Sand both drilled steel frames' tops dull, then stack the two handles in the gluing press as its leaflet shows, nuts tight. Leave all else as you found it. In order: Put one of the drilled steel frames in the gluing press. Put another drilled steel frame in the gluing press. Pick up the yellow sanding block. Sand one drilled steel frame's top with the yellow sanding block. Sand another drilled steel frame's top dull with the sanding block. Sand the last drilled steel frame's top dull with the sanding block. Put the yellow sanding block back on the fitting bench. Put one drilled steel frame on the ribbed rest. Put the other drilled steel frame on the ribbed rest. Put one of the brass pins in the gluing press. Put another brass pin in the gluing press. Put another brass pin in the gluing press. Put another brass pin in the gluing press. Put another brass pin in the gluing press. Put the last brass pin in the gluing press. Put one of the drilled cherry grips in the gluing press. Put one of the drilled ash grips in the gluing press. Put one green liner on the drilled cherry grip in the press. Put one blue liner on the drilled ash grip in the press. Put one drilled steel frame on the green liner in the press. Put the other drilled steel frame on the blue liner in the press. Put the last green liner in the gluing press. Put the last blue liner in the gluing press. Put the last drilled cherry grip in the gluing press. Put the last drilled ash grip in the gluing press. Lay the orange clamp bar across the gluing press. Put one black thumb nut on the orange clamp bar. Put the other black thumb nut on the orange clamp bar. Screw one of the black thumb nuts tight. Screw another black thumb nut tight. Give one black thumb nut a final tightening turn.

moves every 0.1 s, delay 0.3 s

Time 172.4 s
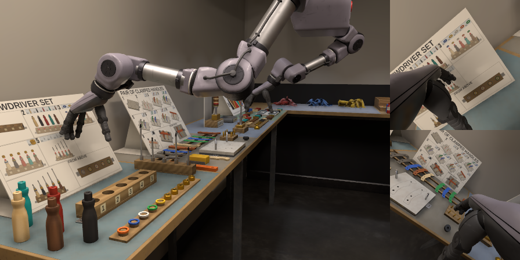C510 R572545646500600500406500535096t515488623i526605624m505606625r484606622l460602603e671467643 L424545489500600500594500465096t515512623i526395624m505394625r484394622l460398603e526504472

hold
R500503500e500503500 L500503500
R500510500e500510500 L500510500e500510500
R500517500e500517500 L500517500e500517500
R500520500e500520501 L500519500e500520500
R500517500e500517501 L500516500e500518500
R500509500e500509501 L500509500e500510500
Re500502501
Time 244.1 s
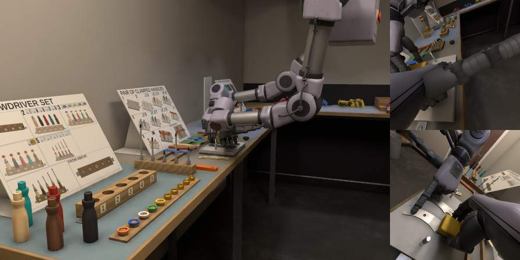C510 R520572618499600500464500407033t511521624i522569625m505570625r488543556l472540551e599511620 L541582587526596492502491400077t622499532i531354593m505459564r489462559l473464555e585525514

R497506502
R530506488
R519507492
R480507508
R480506509
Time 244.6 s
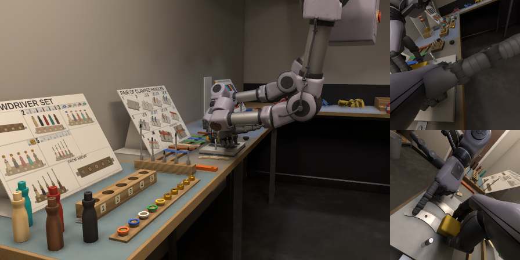C510 R523572617499600500464500407033t511521624i522569625m505570625r488543556l472540551e600512619 L541582587526596492501491400077t622499532i531354593m505459564r489462559l473464555e585525514

R518506494
R531506487
R500507499
R473506511
R496506503
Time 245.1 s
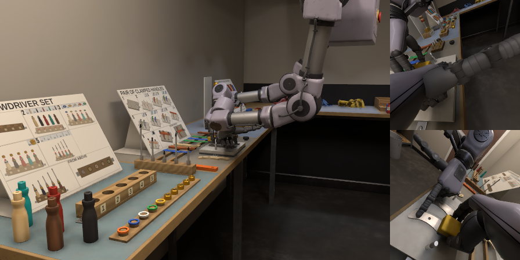C510 R525572616499600500464500407033t511521624i522569625m505570625r488543556l472540551e603513618 L541582587526596492502491400077t622499532i531354593m505459564r489462559l473464555e585525515

R531506488
R519507492
R480507508
R479506509
R518506494
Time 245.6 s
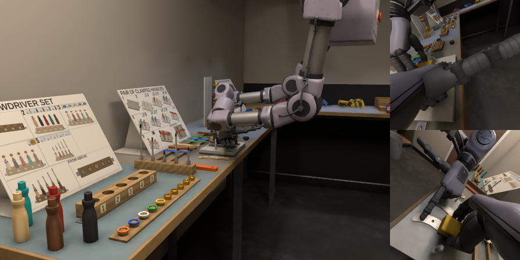C510 R527573615499600500464500407033t511521624i522569625m505570625r488543556l472540551e605515617 L541582587526596492502491400077t622499532i531354593m505459564r489462559l473464555e585525515

R536507485
R513506495
R490506504
R489506505
hold
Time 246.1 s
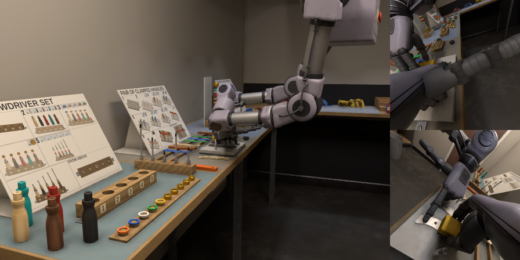C510 R527572615499600500464500407033t511521624i522569625m505570625r488543556l472540551e607516616 L541582587526596492502491400077t622499532i531354593m505459564r489462559l473464555e585525515

R501506500
hold
hold
R498495501 L501502498
R492485502 L501498500
R476479505 L500494502
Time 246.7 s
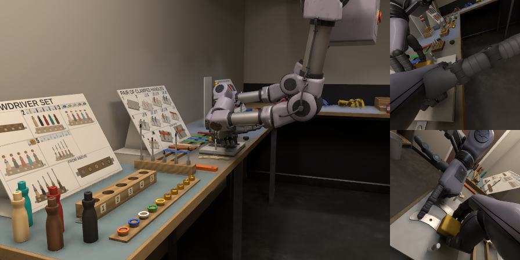C510 R523572617500600500464500407033t512521624i522569625m505570625r488543556l472540551e603513618 L541582587526596492502491400077t622499532i531354593m505459564r489462559l473464555e585525515

R463481507 L499491503i499511512
R461485508 L499488501i499510510
R469489507 L499484499i499505506
R483494504 L497482492i500497497
L493480485i501492492
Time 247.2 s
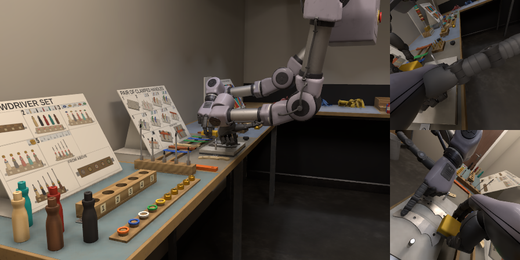C510 R513565619500600500464500407033t512521624i522569625m505570625r488543556l472540551e595507621 L541579588526596489502488401073t622499532i530362602m505459564r489462559l473464555e585525517

L488477472i501494494
L483475463i501496495
L472480460
L465488463i500497496
L464495469
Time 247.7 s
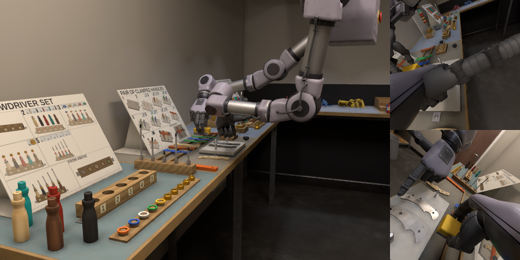C510 R507563620500600500464500407033t512521624i522569625m505570625r488543556l472540551e586498624 L537568580526596487502486401075t622499532i530358599m505459564r489462559l473464555e584525513

L472500477
L485501488i500497496
hold
hold
hold
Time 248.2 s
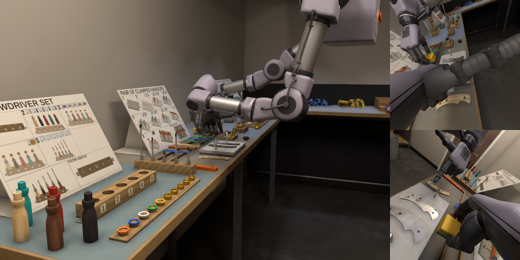C510 R507563620500600500464500407033t512521624i522569625m505570625r488543556l472540551e586498624 L523564564526596487502486401076t622499532i530357597m505459564r489462559l473464555e569524497

R507504490 L514501505
R514508480 L527503510
R523512471 L537511516
R523512471 L533519520
R520511473 L521526522
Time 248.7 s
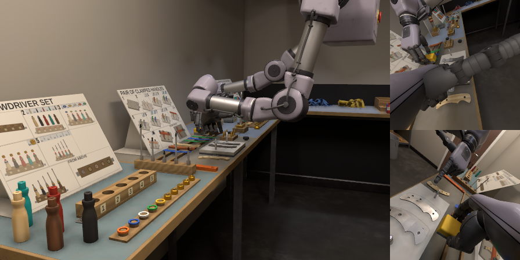C510 R508564618500600500464500407033t512521624i522569625m505570625r488543556l472540551e587500623 L525564565526596487502486401076t622499532i530356597m505459564r489462559l473464555e569524497

R516508479 L509529518
R507503489 L499523511
R502502496 L499518505
R501505499 L500515499
R502510499 L502515497
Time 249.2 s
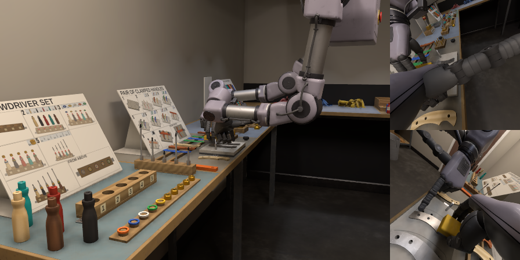C510 R518569605500600500464500407033t512521624i522569625m505570625r488543556l472540551e599513611 L536575574526596487502486401076t622499532i530356597m505459564r489462559l473464555e582526505

R503512499 L502514495
R503511499 L503514493i501496494
R502507499 L502511494i501496494
Li501496494
Li500499498m500501499
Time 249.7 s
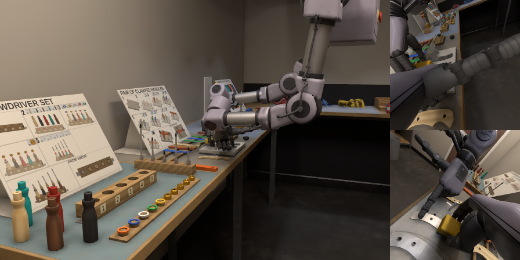C510 R519572604500600500464500407033t512521624i522569625m505570625r488543556l472540551e600513610 L536582574526596489502488401078t622499532i531352591m505459564r489462559l473464555e582526505

Li500502503
R500506501 Li499505508
R490507505 Li499507510
R483507507 Li499509512m500499500
R507507498 Li499510514
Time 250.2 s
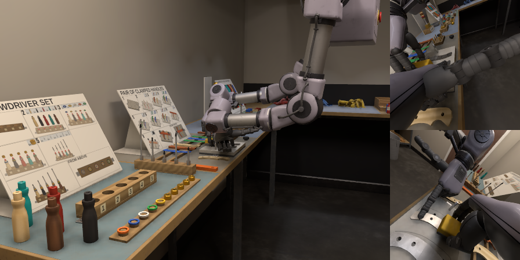C510 R519572604500600500464500407033t512521624i522569625m505570625r488543556l472540551e600513610 L537583574525596489502489401079t622499532i531349586m505460564r489462559l473464555e582526504

R535507487 Li499510513m500499501
R523507491 Li499511514m500499502
R483507507
R477507510
R513507497 Lm500501501
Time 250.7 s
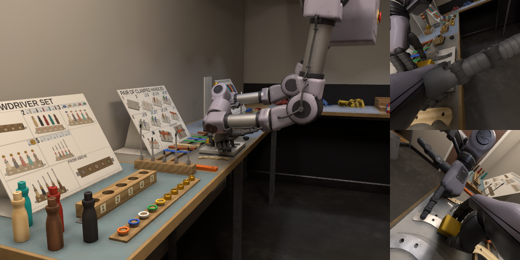C510 R522573603499600500464499407033t511521624i522569625m505570625r488543556l472540551e602515609 L536583574525596490502490401079t622499532i531351589m505459564r489462559l473464555e582526504

R535507487 Li499511513m500502500
R509507497 Lm500502498
R474507511 Lm500501497
R486507506 L502506496m500500497
R525507491 Lm500499499
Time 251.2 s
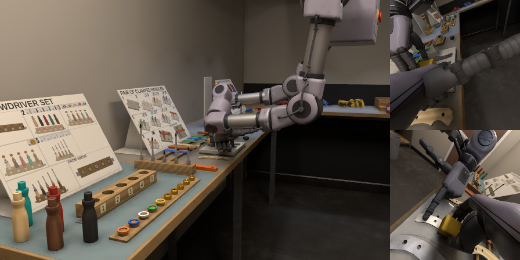C510 R522573603499600500464499407033t511521624i522569625m505570625r488543556l472540551e603516609 L536582574526596491502490400078t622499532i531352590m505460565r489462559l473464555e582526504

Li499511513m500499501
R497507501
R472507512
R496507503 Li499511513m500500501
R533507488
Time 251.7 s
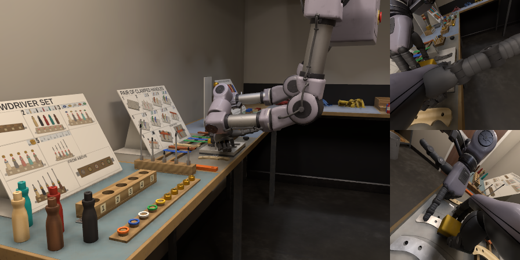C510 R522573603499600500464499407033t511521624i522569625m505570625r488543556l472540551e604516608 L537582574526596491502490400078t622499532i531352591m505460563r489462559l473464555e582526504

R524507490 Li499511513
R485507506
R475507511 Li499511513
R509507498
R535507487
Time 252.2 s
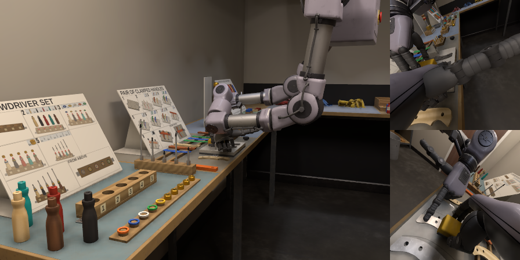C510 R521573603499600500464499407033t512521624i522569625m505570625r488543556l472540551e604516608 L537582574526596491502490400078t622499532i531352591m505460564r489462559l473464555e582526504

R512507495 Li499511513
R476507510 Li499511513
R482507508
R522507493
R534507487
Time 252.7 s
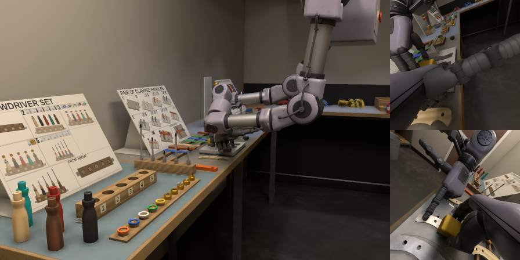C510 R520573604499600500464499407033t512521624i522569625m505570625r488543556l472540551e603515609 L537582574526596491502490400078t622499532i531352591m505460564r489462559l473464555e582526504

R501507500
R472507511
R492507504
R531507489
R526507490
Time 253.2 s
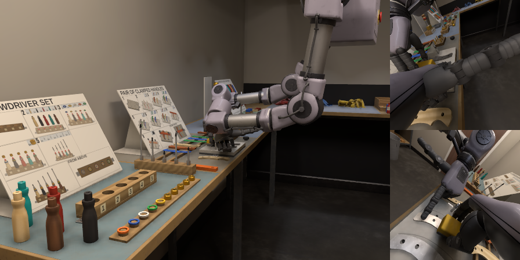C510 R518573605499600500464499407033t512521624i522569625m505570625r488543556l472540551e602515609 L537582574526596492502491400078t622499532i531352591m505460564r489462559l473464555e582526504

R488507505
R474507511
R504507500
R534507487
R517507494
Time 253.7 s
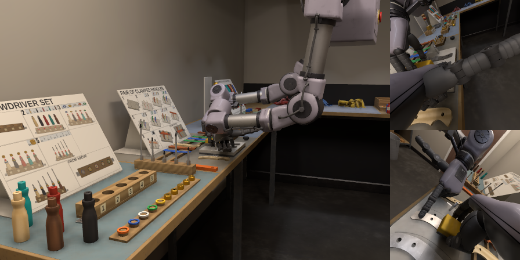C510 R517573605499600500464500407033t512521624i522569625m505570625r488543556l472540551e600514610 L536582574526596492502491400078t622499532i531352591m505460564r489462559l473464555e582526504

R479507509
R480506509
R517507494
R534507487
R504507499
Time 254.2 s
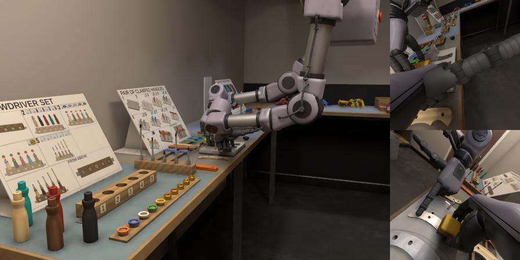C510 R515572606499600500464500407033t512521624i522569625m505570625r488543556l472540551e599512611 L536582574526596492502491400078t622499532i531352591m505460564r489462559l473464555e582526504

R473507512
R489506505
R528507490
R529507488 Li499511513
R492507504
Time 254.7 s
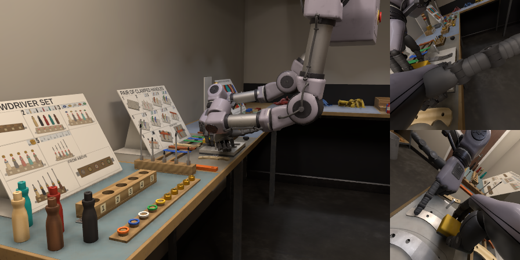C510 R515572606499600500464500407033t512521624i522569625m505570625r488543556l472540551e598511612 L536582574526596492502491400078t622499532i531352592m505460564r489462559l473464555e582526504

R472507512 Li499511513
R500506502 Li499509512
R534506487 Li499508510
R520507492 Li499507509
R481507508 Li499504506
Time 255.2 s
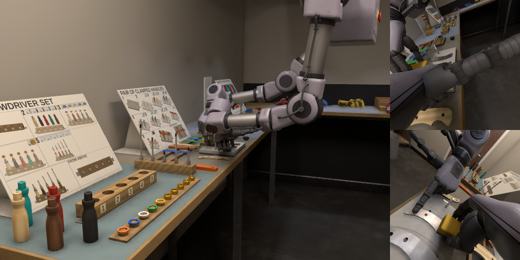C510 R515573606500600500464500407033t512521624i522569625m505570625r488543556l472540551e597511612 L536582574526596492502491400077t622499532i531353592m505460564r489462559l473464555e582526503

R476506511 Li500503505
R513506497 Li500502504
R535506486
R508507497
R473507512
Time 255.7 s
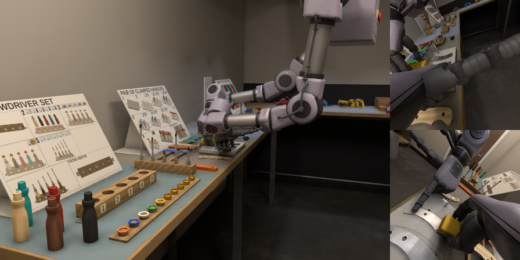C510 R515572606499600500464500407033t511521624i522569625m505570625r488543556l472540551e596511612 L536583573526596491502490400078t622499532i531352590m505460564r489462559l473464555e582526503

R485506508 Li499505507m500499499
R526506492 Li499506508
R532507487
R497507501 Li499504506
R472506512 Li500503505m500501501
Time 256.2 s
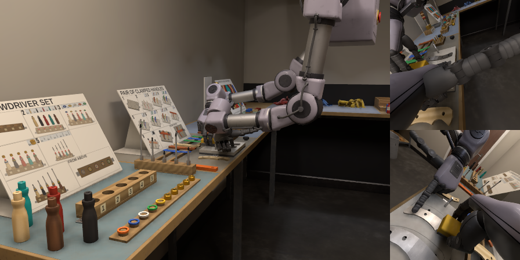C510 R516573605499600500464500407033t511521624i522569625m505570625r488543556l472540551e596511612 L536583573525596491502490401078t622499532i531351590m505459563r489462559l473464555e583526503

R495506503 Li500503504m500502502
R531506489 Li499504506m500502503
R523507491
R485507507 Li500503505m500500501
R475506512 Li499505507m500498498
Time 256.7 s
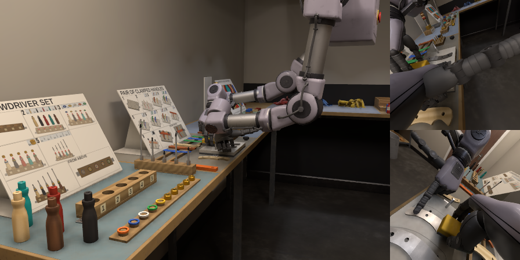C510 R518573605499600500464500407033t511521624i522569625m505570625r488543556l472540551e598512612 L536583573526596491502490401078t622499532i531351590m505461564r489462559l473464555e583526503

R508506499 Li499506508m500497497
R535506487 Li499506509m500497497
R511506495 Li499505507m500497497
R475507510 Lm500499499
R481506508 Li499507509m500501501
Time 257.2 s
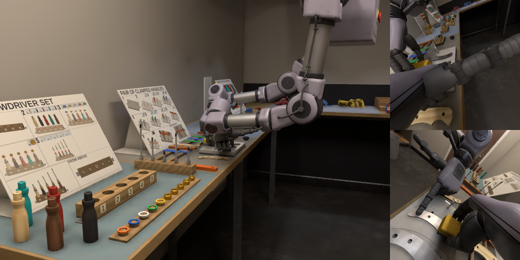C510 R520573604499600500464500407033t511521624i522569625m505570625r488543556l472540551e599513611 L536582574525596491502490401078t622499532i531352590m505459563r489462559l473464555e583526504

R522506493 Li499510513m500503504
R537507486 Li499511513m500503504
R513506495 Lm500503504
R490506505 Lm500502503
R489506505 Li499511513m500500501
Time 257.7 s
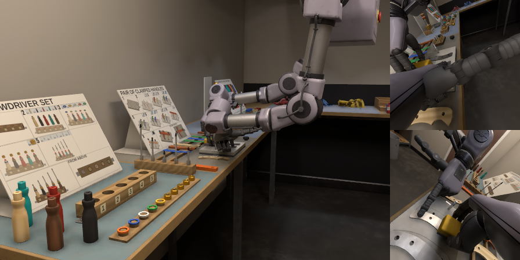C510 R521573604499600500464499407033t511521624i522569625m505570625r488543556l472540551e600513610 L536583573525596491502490401078t622499532i531351589m505460564r489462559l473464555e582526504

R498506502 Lm500498498
Lm500497496
Lm500498496
R496506502 Lm500497496
R485507507 Lm500499498
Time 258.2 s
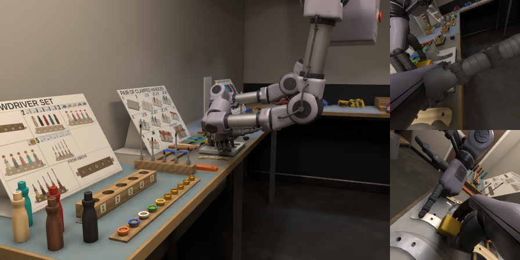C510 R519573604500600500464499407033t512521624i522569625m505570625r488543556l472540551e600514610 L536582574526596491502490400078t622499532i531352591m505460565r489462559l473464555e582526504

R490507505 Lm500501501
R519507494
R536507486 Li499511513m500501502
R511507496
R474507511
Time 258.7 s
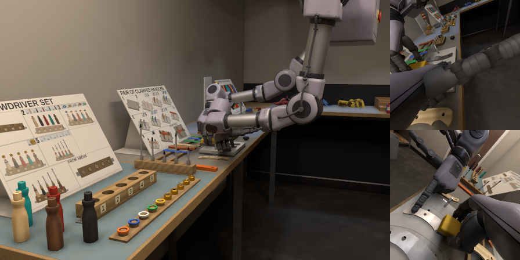C510 R515573606499600500464500407033t512521624i522569625m505570625r488543556l472540551e596510613 L536582574526596491502490400078t622499532i531352591m505459562r489462559l473464555e582526504

R485507508 Lm500501501
R524507492
Li499511513
R496507501
R473507512 Li499511513
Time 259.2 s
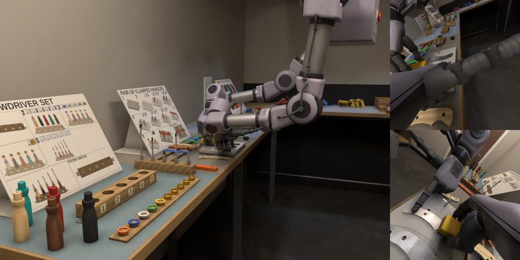C510 R516573606499600500464500407033t511521624i522569625m505570625r488543556l472540551e596511612 L536582574526596491502491400077t622499532i531353592m505460564r489462559l473464555e583526504

R496507503
R532507489
R523507491 Li499511513
R485507507
R475507511 Li499511513
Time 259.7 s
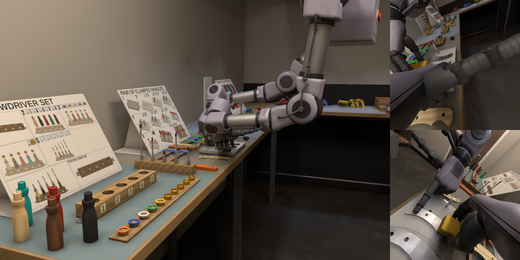C510 R518573605499600500464500407033t511521624i522569625m505570625r488543556l472540551e597511612 L536582574526596492501491400077t622499532i531353592m505460564r489462559l473464555e583526503

R509507498
R535507487 Li499510512
R513507495
R476507510
R482507508 Li499509511
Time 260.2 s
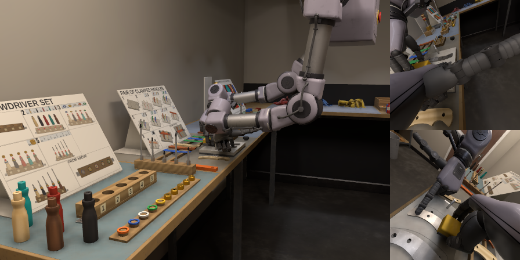C510 R519573604499600500464499407033t511521624i522569625m505570625r488543556l472540551e599512611 L536582574526596492502491400077t622499532i531353592m505460564r489462559l473464555e582526503

R522507493
R534507487
R502507500
R472507512 Lm500499500
R492507505 Li499510513
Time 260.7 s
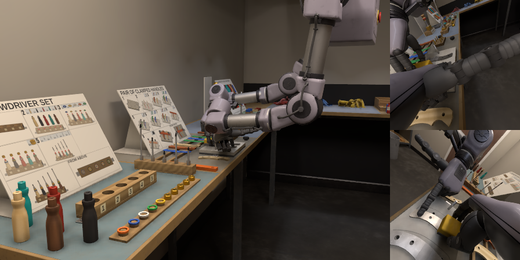C510 R521573604499600500464499407033t511521624i522569625m505570625r488543556l472540551e600513610 L536582574526596491502491400077t622499532i531352591m505460564r489462559l473464555e582526503

R530507489 Li499511513m500499499
R526507490 Li499510512
R489507504 Li499506508
R474507511 Li500502503m500501500
R505507499 Li500500501
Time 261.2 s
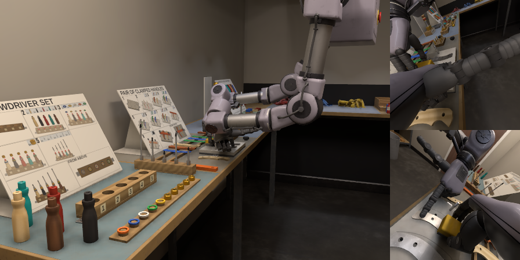C510 R522573603499600500464499407033t511521624i522569625m505570625r488543556l472540551e602514610 L536582574526596492502491400077t622499532i531354593m505459564r489462559l473464555e582526504

R534507488 Li500501500
R516507495 Li500501501
R478507510 Lm500500501
R480507509 Li500501501m500499501
R517507495
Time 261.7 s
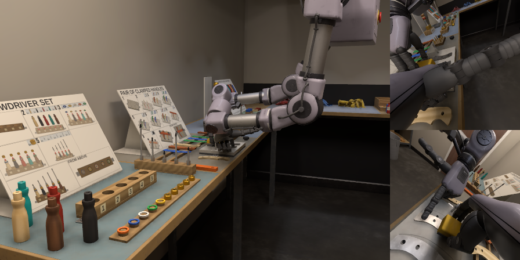C510 R522573603499600500464499407033t511521624i522569625m505570624r488543556l472540551e603515609 L537583573526596491502490401078t622499532i531351589m505460564r489462559l473464555e582526503

R535507487
R505507499 Li500501502m500499501
R473507512
R488507506 Li500502504
R528507490 Li499505507m500500501
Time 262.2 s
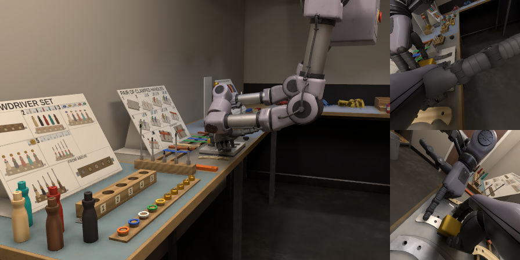C510 R522573603499600500464499407033t511521624i522569625m505570625r488543556l472540551e603516608 L536583573525596490502489401079t622499532i531351588m505459564r489462559l473464555e582526504

R530507488 Li499508510m500501500
R493507504 Li499510513
R473507513 Li499511513m500501499
R500507502 Li499511513
R533507488 Li499511513
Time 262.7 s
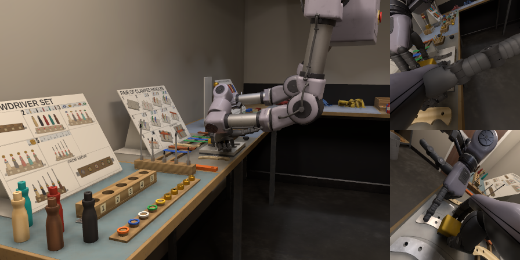C510 R522573603499600499464499407033t511521624i522569625m505570625r488543556l472540551e604516608 L536583573525596490502489401079t622499532i531351588m505460564r489462559l473464555e582526504

R520507492 Li499511513
R481507508 Lm500499500
R477507510 Li499511513m500499501
R512507496 Lm500498501
R535507486 Li499511513m500499501
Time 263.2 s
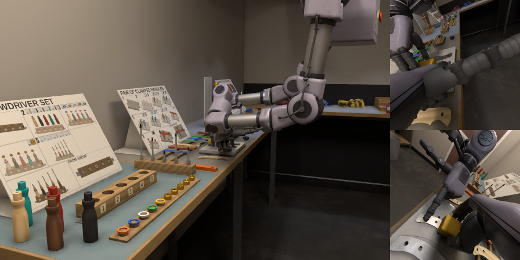C510 R521573604499600499464499407033t512521624i522569625m505570624r488543556l472540551e603516608 L537583574526596491502490401078t622499532i531352590m505460563r489462559l473464555e582526504

R510507496
R474507511 Lm500501500
R485507508 Lm500502499
R526507492 Lm500503499
R532507487 Li499511513m500501499
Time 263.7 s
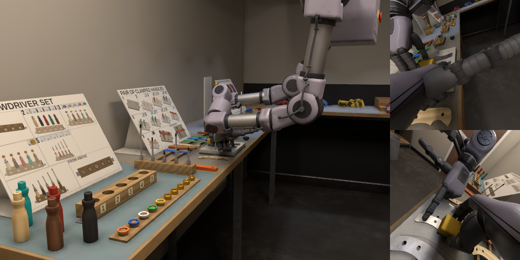C510 R519573604499600499464499407033t512521624i522569625m505569624r488543556l472540551e603515609 L537582574526596491502490401078t622499532i531352590m505459564r489462559l473464555e582526504

R497507501 Lm500499500
R472507512 Li499511513
R495507503
R532507488
R524507491 Li499511513
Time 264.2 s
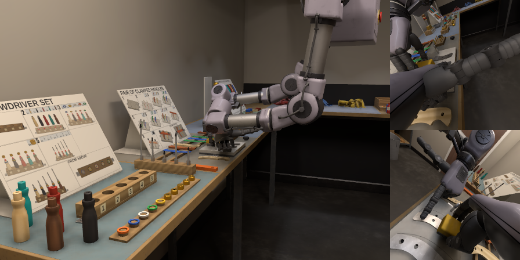C510 R518573605499600499464499407033t512521624i522569625m505569624r488543556l472540551e601514609 L537582574526596491502490400078t622499532i531352591m505460563r489462559l473464555e582526504

R485507507
R475507511 Li499511513
R508507498
R535507487
R513507495
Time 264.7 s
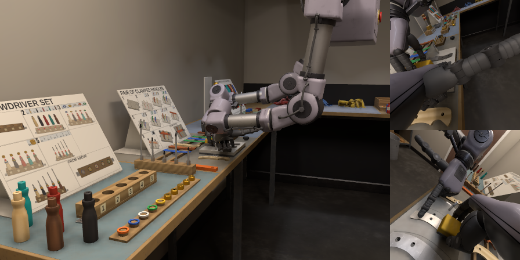C510 R516573605499600500464499407033t512521624i522569625m505570625r488543556l472540551e600513610 L536582574526596491502491400078t622499532i531352591m505460564r489462559l473464555e582526504

R475507511
R481506508
R521507493
R534507487 Li499511513
R501507500
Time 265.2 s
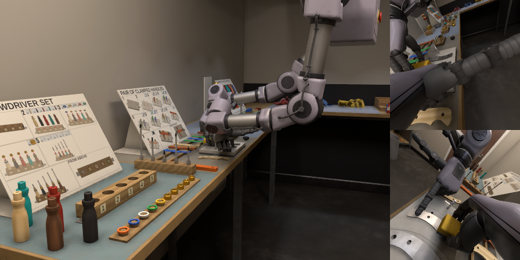C510 R515573606499600500464500407033t512521624i522569625m505570625r488543556l472540551e598512611 L536582574526596491502491400078t622499532i531352591m505460564r489462559l473464555e582526504

R472507512 Li499511513
R492506504 Li499510512
R531506489
R527507490
R487507506 Li499510512
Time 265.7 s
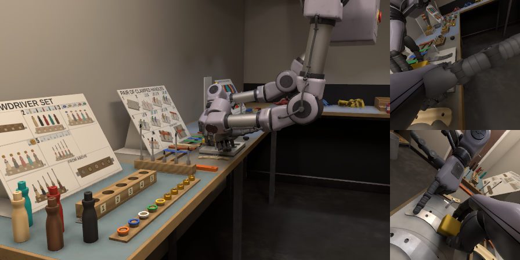C510 R515573606500600500464500407033t512521624i522569625m505570625r488543556l472540551e597511612 L536582574526596492502491400078t622499532i531353592m505460564r489462559l473464555e582526503

R473506512
R505506500
R536507486
R524507490
R496506502 Li499509511
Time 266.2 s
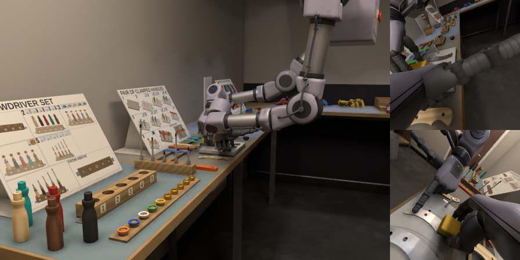C510 R515573606500600500464500407033t512521624i522569625m505570625r488543556l472540551e596511612 L536582574526596491502491400078t622499532i531352592m505460564r489462559l473464555e582526503

R487506506 Li499509511
Li499508510
hold
hold
R489507506
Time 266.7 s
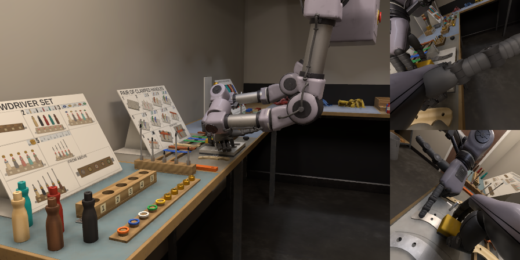C510 R519573604500600499464499407033t512521624i522569625m505570625r488543556l472540551e601514610 L536582574526596492502491400078t622499532i531352591m505460564r489462559l473464555e582526504

R483507508
R505507500 Li499509511
R536507487
R524507491 Li499510512
R486507506 Li499511513
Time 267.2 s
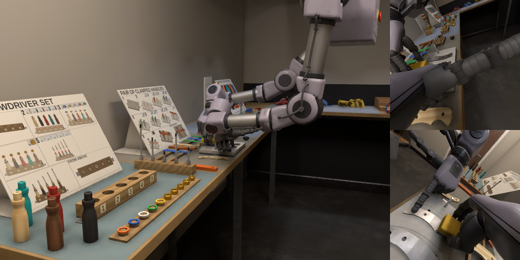C510 R514573606500600500464499407033t512521624i522569625m505570625r488543556l472540551e596510613 L536582574526596491502490400078t622499532i531352591m505460564r489462559l473464555e582526503

R475507511
R509507498
R535507487
R512507495 Li499511513
R475507510
